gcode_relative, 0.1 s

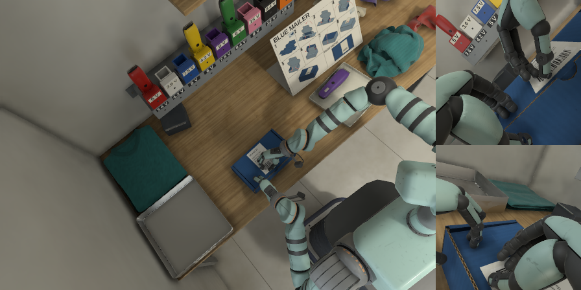R 449 162 88, -18 46 -87, 74 65 19, 14, tips 13 25 105, 18 53 105, 3 52 105. L 414 213 73, 48 7 -88, -87 -11 -48, 29, tips 13 -19 104, 17 -59 106, 3 -61 106. Base. Camera 162 319 1268, 38 -5 -92, -56 -81 -19

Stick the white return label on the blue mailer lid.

T1 G91 G1 X0.2 Y0.2 Z5.6 A0.0 B0.0 C0.0 S18.1
T2 G91 G1 X0.2 Y0.1 Z3.5 A0.0 B0.0 C0.0 S13.8
T2 M100 (middle) -0.9 1.4 -0.3
